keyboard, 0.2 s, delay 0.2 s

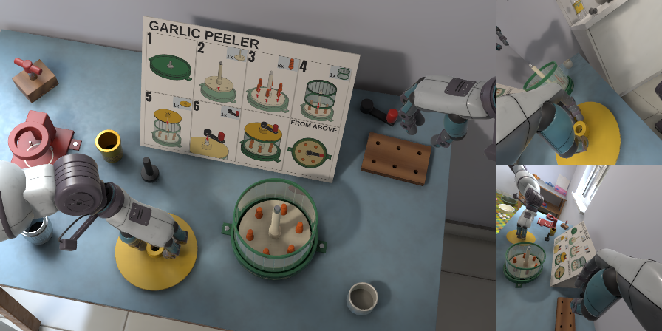R 307 1087 571, -1 100 0, -77 0 64, 25, tips 21 36 153, 30 81 155, 6 81 154. L -182 1355 454, 1 100 0, -99 1 15, 30, tips 21 -30 153, 30 -82 154, 6 -78 155. Camera 1387, 0 91 42, 100 0 0

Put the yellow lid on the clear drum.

L> r35 w1 x18 middle 1 2 0
